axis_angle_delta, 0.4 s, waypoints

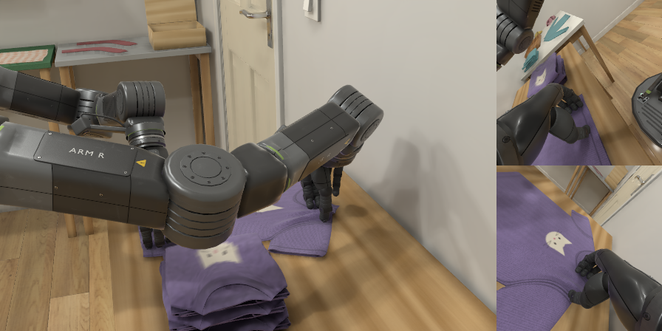R 633 -132 16, 0 0 -100, 17 99 0, 38, tips 15 20 124, 21 72 125, 4 72 125, -12 72 122, -27 74 109. L 346 -83 16, 0 0 -100, 17 99 0, 40, tips 15 -18 124, 21 -73 125, 4 -74 125, -12 -72 122, -27 -72 109. Base. Camera 147 -993 489, 36 86 -37, 91 -40 -5

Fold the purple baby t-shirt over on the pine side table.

right position: 0.0 -0.1 -0.2; rotation: -0.88 0.47 -0.07 0.3; gripper: 2.5; thumb: 0.0 0.5 0.0; index: 0.0 -0.8 0.0; middle: 0.0 -0.8 0.0; ring: 0.0 -0.8 0.0; little: 0.0 -0.8 0.0
left position: 0.0 0.0 -0.3; rotation: 0.99 0.12 -0.07 0.2; gripper: 2.8; thumb: 0.0 -0.6 0.0; index: 0.0 0.7 0.0; middle: 0.0 0.6 0.0; ring: 0.0 0.8 0.0; little: 0.0 0.7 0.0
base: 0.0 0.0 0.0
